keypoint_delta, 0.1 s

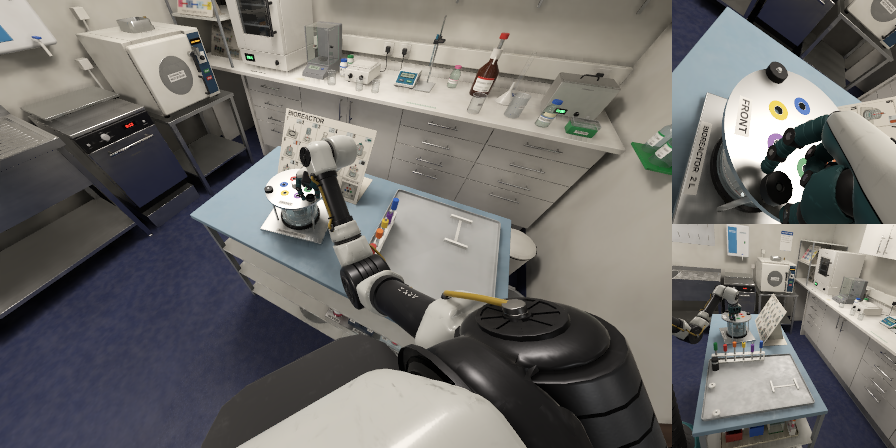R -85 503 540, 0 100 0, -79 0 61, 7, tips -3 31 124, 32 60 125, 6 45 70, -10 42 62, -22 41 56. Base. Head -25 50. Camera 688, 0 77 64, 100 0 0

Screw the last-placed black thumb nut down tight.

R500500500495500504505500495t508510499i493490497m500500499l501500499 B500500500 E501500
